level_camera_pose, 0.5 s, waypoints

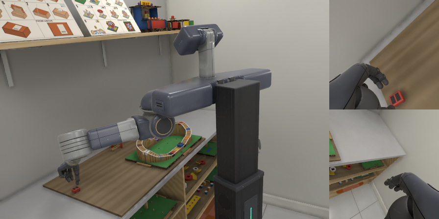R 412 552 1528, 1 100 0, -3 0 100, 96, tips 15 -12 123, 21 106 124, 4 106 125, -13 107 122, -28 104 102. L -490 651 1117, 0 100 0, 78 0 -63, 42, tips 15 -18 124, 24 -75 125, 6 -75 125, -9 -41 66, -21 -39 60. Base. Camera 725, -2 28 96, 100 8 0
R603638632501600500497500600096t500500500i500500500m500500500r500500500l500500500 L377663529500600500578500437042t500500500i500500500m500500500r500500500l500500500 B500500500

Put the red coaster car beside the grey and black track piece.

R603638632500600500497500600096 L378672529500600499578500437031t500492500i500508500m500508500
